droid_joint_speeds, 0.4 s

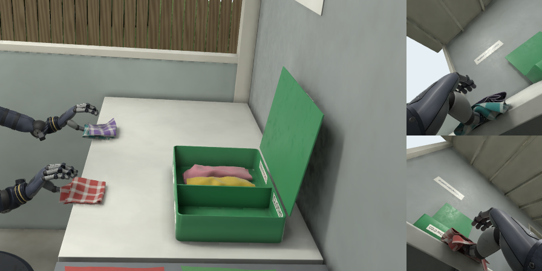R joints 1 38 -65 87 -108 -87 134, 425 -218 46, 98 -9 -16, 16 -1 99, 48, tips 15 14 125, 21 78 125, 4 77 126, -13 79 122, -28 80 109. L joints -19 14 -2 88 8 42 5, 482 264 54, 96 -9 -27, -27 2 -96, 62, tips 15 -7 125, 21 -85 126, 4 -84 125, -13 -84 122, -27 -86 110. Torso joints 746. Base. Camera 515 -1658 832, 20 90 -39, 98 -19 8

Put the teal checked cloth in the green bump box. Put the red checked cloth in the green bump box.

[-0.04, 0.08, 0.02, 0.19, 0.19, 0.18, -0.13, 0.66, 0.000, 0.014, 0.000, 0.000, -0.016, 0.000, 0.000, -0.019, 0.000, 0.000, -0.018, 0.000, 0.000, -0.016, 0.000, -0.08, 0.05, 0.03, 0.31, 0.03, -0.64, 0.00, 0.48, 0.000, -0.011, 0.000, 0.000, 0.015, 0.000, 0.000, 0.016, 0.000, 0.000, 0.016, 0.000, 0.000, 0.013, 0.000, 0.000, 0.000, 0.000, 0.000]
